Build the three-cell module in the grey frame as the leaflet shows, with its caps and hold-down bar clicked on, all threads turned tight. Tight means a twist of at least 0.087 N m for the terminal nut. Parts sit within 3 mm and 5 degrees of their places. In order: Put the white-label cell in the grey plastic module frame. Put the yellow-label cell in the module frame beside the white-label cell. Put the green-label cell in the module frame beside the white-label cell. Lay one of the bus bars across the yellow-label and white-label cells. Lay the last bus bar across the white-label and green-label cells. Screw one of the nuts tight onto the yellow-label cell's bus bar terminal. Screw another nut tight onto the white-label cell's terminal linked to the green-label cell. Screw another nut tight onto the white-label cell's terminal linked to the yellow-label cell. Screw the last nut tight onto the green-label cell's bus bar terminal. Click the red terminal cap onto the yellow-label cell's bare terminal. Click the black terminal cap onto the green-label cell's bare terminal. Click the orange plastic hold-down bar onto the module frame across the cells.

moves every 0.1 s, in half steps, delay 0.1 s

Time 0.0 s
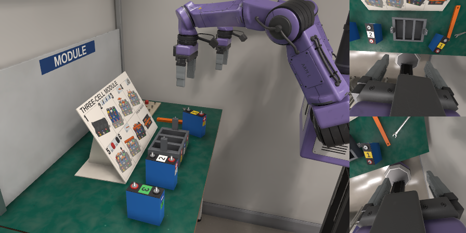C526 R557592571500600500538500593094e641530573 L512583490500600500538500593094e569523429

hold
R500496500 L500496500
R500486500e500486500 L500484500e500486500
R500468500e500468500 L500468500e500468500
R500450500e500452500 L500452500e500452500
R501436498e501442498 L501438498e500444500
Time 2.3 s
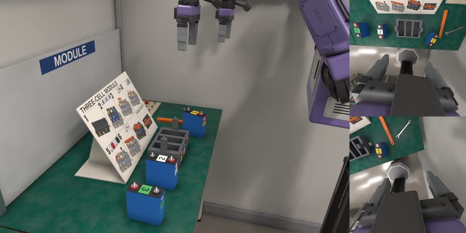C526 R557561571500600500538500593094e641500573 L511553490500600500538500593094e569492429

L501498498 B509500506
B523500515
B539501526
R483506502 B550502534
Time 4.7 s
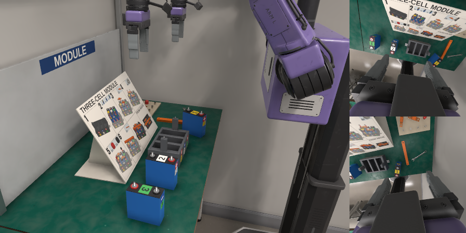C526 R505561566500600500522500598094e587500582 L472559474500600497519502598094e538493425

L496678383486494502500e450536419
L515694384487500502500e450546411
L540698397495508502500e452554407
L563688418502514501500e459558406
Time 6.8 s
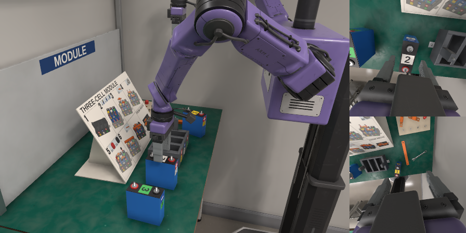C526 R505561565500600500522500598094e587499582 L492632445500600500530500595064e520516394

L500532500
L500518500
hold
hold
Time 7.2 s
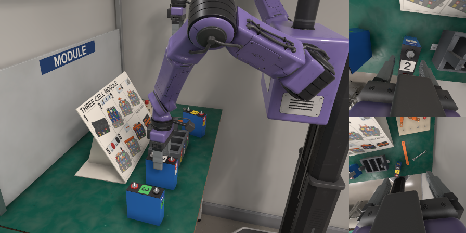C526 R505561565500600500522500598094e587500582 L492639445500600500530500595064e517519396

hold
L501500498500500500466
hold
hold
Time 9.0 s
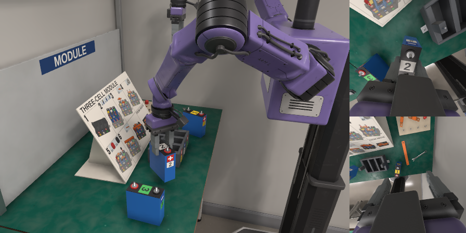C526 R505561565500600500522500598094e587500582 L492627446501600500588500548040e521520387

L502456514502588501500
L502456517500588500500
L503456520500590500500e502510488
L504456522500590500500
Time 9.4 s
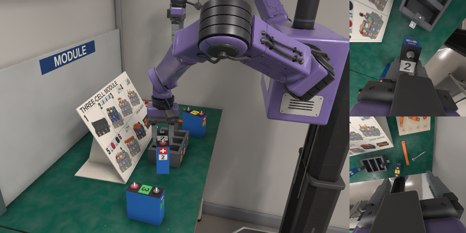C526 R505561565500600500522500598094e587500582 L493621448500600500600500500040e522521383

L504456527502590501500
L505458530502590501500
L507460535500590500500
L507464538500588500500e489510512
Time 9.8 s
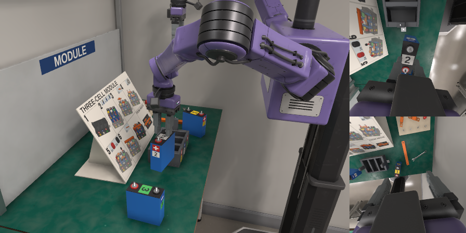C526 R505561565500600500522500598094e587500582 L493614452500600500587500452030e522522382

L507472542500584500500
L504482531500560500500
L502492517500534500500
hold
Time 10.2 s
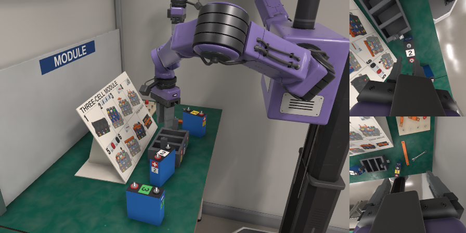C526 R505561565500600500522500598094e587500582 L494609458500600500560500420030e520523384

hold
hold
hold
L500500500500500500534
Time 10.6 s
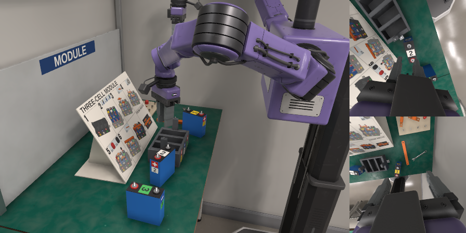C526 R505561565500600500522500598094e587500582 L494609458500600500557500418030e520523385

hold
L499508497500494500500
L499518493500486500500
L498538486500470500500
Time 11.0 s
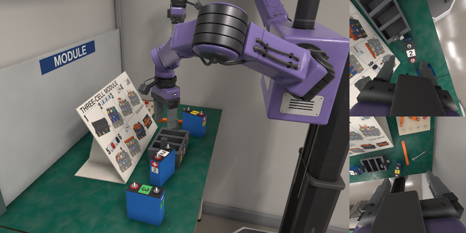C526 R505561565500600500522500598094e587500582 L494610458500600500558500419064e520523385

L497554480500458500500
L495566475500448500500
L493568474500446500500e492520498
L496556478500454500500
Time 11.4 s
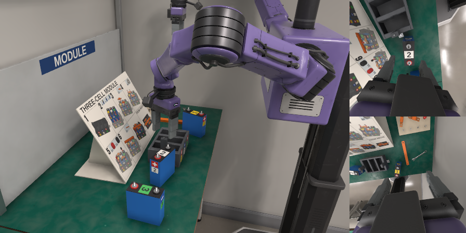C526 R505561565500600500522500598094e587500582 L493618455500600500575500434064e519525385

L498542483500466500500
hold
hold
L500504500
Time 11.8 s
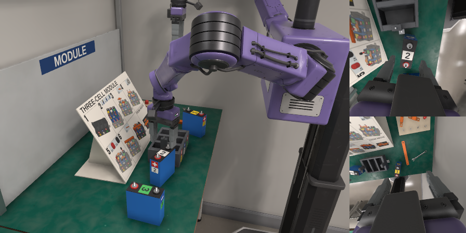C526 R505561565500600500522500598094e587500582 L493625452500600500586500449064e518527385

hold
hold
hold
L500506500502500501500
L500516500
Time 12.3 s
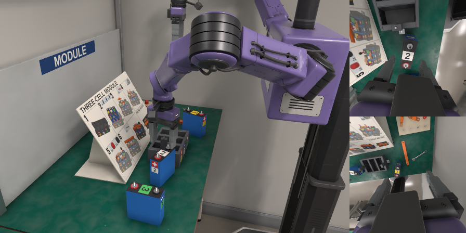C526 R505561565500600500522500598094e587500582 L493625453500600500586500449064e518527385

L500534500
L500550500
L500556500
L500556500e485530510
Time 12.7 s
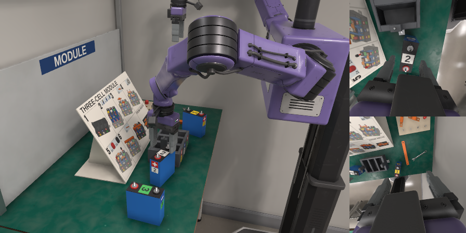C526 R505561565500600500522500598094e587500582 L493631453500600500586500449064e517529386

L500546500
L500534500
L501520498
hold
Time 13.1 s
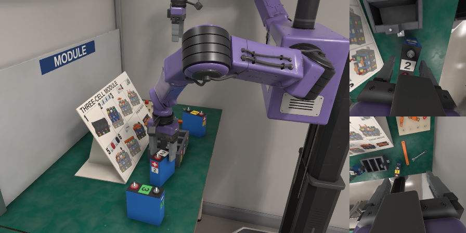C526 R505561565500600500522500598094e587499582 L493638453500600500586500449064e515534388

hold
hold
hold
L500500500500498500466
hold
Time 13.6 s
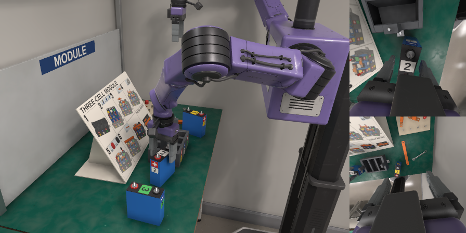C526 R505561565500600500522500598094e587499582 L493639452500600500586500449064e514534388

hold
L500500500500500500500
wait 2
L500496500
L500488500500502500500
L499476502500508500500
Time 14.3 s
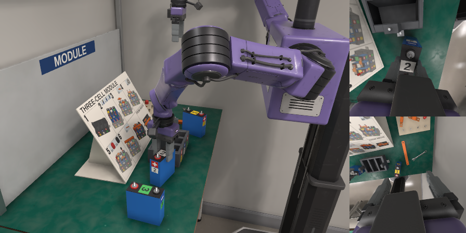C526 R505561565500600500522500598094e587500582 L493639452500600500587500450040e514534388

L501458503500520500500
L503438504499534502500
L503416506499548502500e519474476
L502400510500560500500
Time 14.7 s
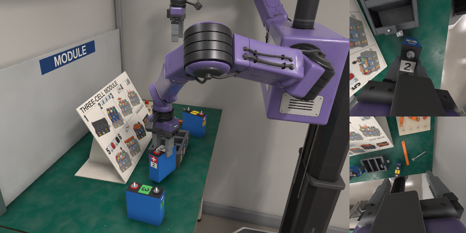C526 R505561565500600500522500598094e587500582 L493633453500600500580500440040e515532387

L502388517502572501500
L504386527502578501500
L506388537502584501500
L509394552500584500500e502476517
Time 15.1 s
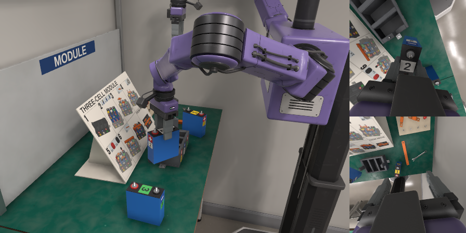C526 R505561565500600500522500598094e587500582 L493616455500600500551500414040e519527383

L511402569499586502500
L514420591501582503500
L516442612502576501500
L519468623502564501500
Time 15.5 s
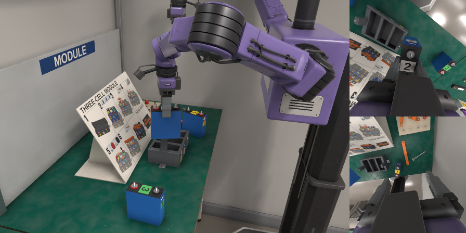C526 R505561565500600500522500598094e587500582 L495602467500600500506500400040e518523388

L521490624500550500500e469510606
L519506611500534500500e474516602
L516516594500520500500
L513518570502510501500
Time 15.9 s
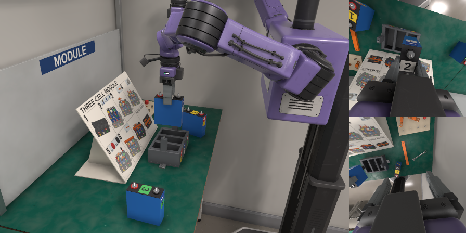C526 R505561566500600500522500598094e587500582 L497601486500600500478500402040e514524404

L509514548502504501500
L507508526
L502502513
hold
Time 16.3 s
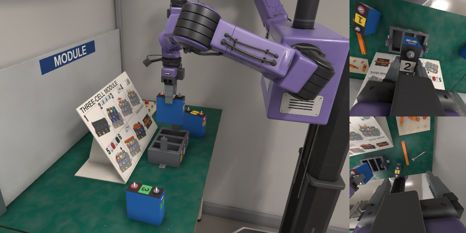C526 R505561566500600500522500598094e587500582 L499604494500600500475500403040e512525414

hold
hold
L501504498
L501514498
L501534498
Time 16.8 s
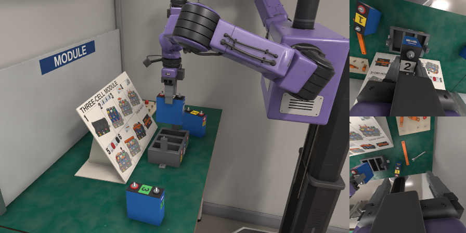C526 R505561565500600500522500598094e587500582 L498604494500600500475500403040e512526414

L503552499
L501568498e486542509
L503576499e486546509
L501570498e488542510
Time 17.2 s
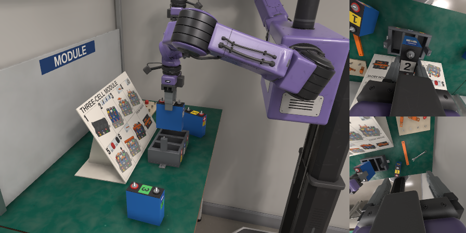C526 R505561565500600500522500598094e587500582 L498612494500600500475500403040e510530415

L503558499
L503544499
L504538500
L503542499
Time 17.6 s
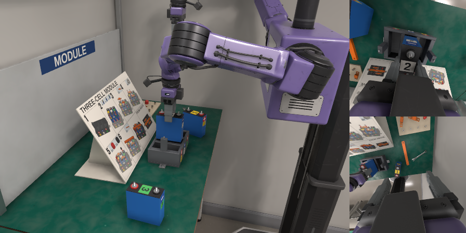C526 R505561565500600500522500598094e587499582 L498623494500600500475500403040e509536417

L501550498
L500550500
L500546500
L501534498
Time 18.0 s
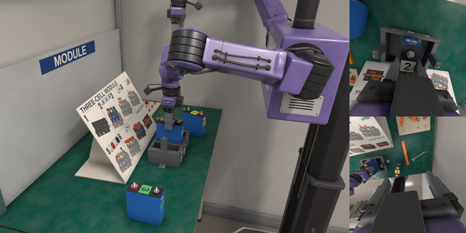C526 R505561565500600500522500598094e587499582 L498631494500600500475500403040e508540419

L503522499
L501510498
hold
hold
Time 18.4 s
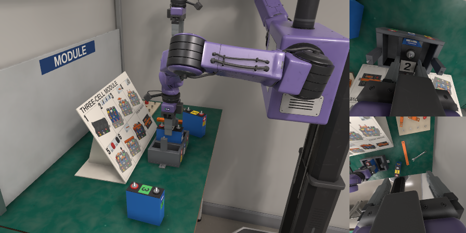C526 R505561565500600500522500598094e587499582 L499637494500600500475500403040e508543420

hold
L502500501500502500510
L502500501500502500506
hold
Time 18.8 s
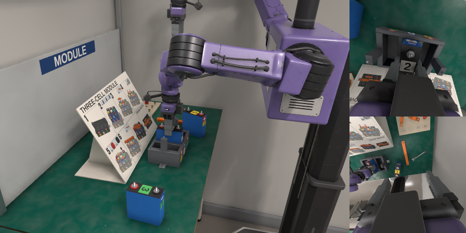C526 R505561566500600500522500598094e587499582 L498637494500600500475500403049e508543420

hold
hold
hold
hold
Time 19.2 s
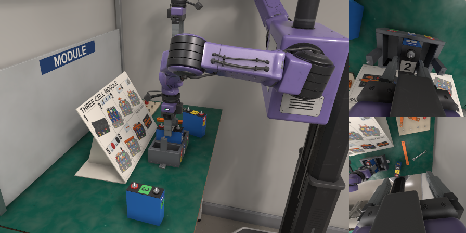C526 R505561565500600500522500598094e587499582 L499637494500600500475500403046e508543420

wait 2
L500490500
L499476497e500492491
L499452493e502476479
L497430480e504464466
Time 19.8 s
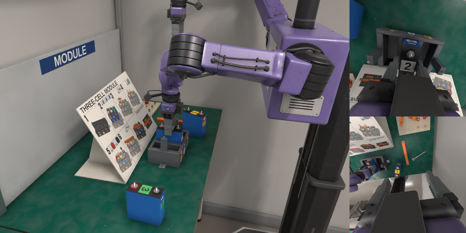C526 R505561565500600500522500598094e587499582 L499636494500600500475500403046e508542420

L491418448e509448435
L485416408e515448402
L478428373500502500500e523458370
L474440351e534472353
